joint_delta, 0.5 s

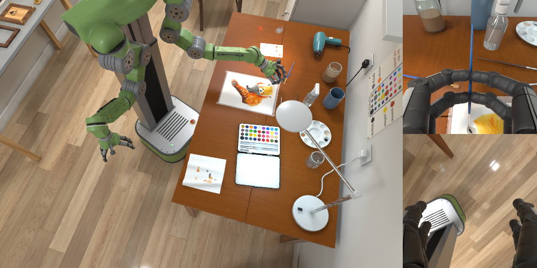R joints 72 -51 79 92 118 157 158, 190 -457 139, 10 -4 -99, -42 -91 -1, 126, tips 18 -74 147, 18 74 147, -18 74 147, -18 -74 147. L joints 30 -22 59 57 22 -47 90, 598 461 80, 76 31 -58, 37 -93 0, 0, tips 17 8 130, 18 -7 130, -18 -7 131, -18 8 131. Torso joints 669. Base. Camera 836 -536 1352, -28 31 -91, 78 63 -3

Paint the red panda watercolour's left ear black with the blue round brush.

L489482506512486501516500t501486490i501525475m501524482r501476483
